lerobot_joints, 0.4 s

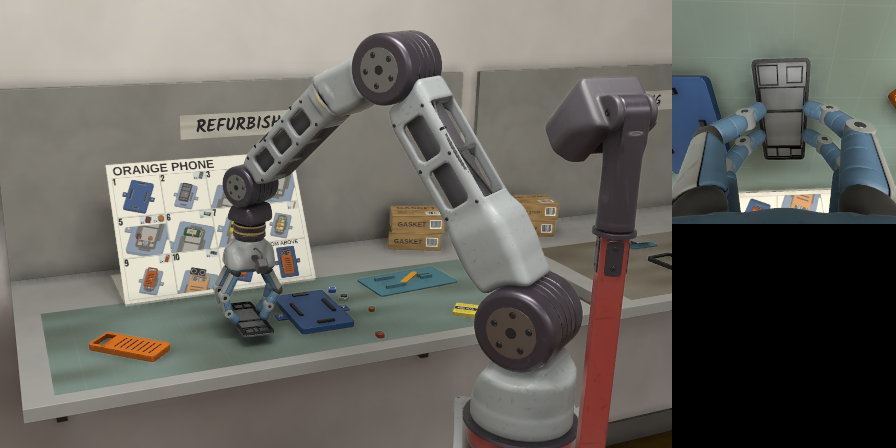R joints 28 29 104 0 43 -60, 808 -260 45, 5 -3 -100, 84 54 3, 40, tips 18 -27 146, 18 29 146, -18 29 146, -18 -31 147. Torso joints 293. Base. Camera 437 1169 661, 14 -95 -29, -99 -14 1
{"j1.pos": 27.7, "j2.pos": 29.2, "j3.pos": 104.1, "j4.pos": 0.0, "j5.pos": 43.3, "j6.pos": -60.2, "grip.pos": 31, "thumb_x.pos": 18.4, "thumb_y.pos": -26.6, "thumb_z.pos": 145.6, "index_x.pos": 18.4, "index_y.pos": 29.1, "index_z.pos": 146.1, "middle_x.pos": -18.4, "middle_y.pos": 29.2, "middle_z.pos": 146.2, "ring_x.pos": -18.4, "ring_y.pos": -31.3, "ring_z.pos": 146.9, "t1.pos": 292.8, "forward.pos": 0.0, "left.pos": 0.0, "turn_left.pos": 0.0}

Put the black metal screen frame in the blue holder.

{"j1.pos": 30.2, "j2.pos": 23.6, "j3.pos": 110.6, "j4.pos": -0.2, "j5.pos": 34.8, "j6.pos": -33.8, "grip.pos": 20, "thumb_x.pos": 18.4, "thumb_y.pos": -18.7, "thumb_z.pos": 143.7, "index_x.pos": 18.4, "index_y.pos": 14.3, "index_z.pos": 142.1, "middle_x.pos": -18.4, "middle_y.pos": 13.3, "middle_z.pos": 142.2, "ring_x.pos": -18.4, "ring_y.pos": -13.3, "ring_z.pos": 142.4, "t1.pos": 292.8, "forward.pos": -0.1, "left.pos": 0.0, "turn_left.pos": 0.0}
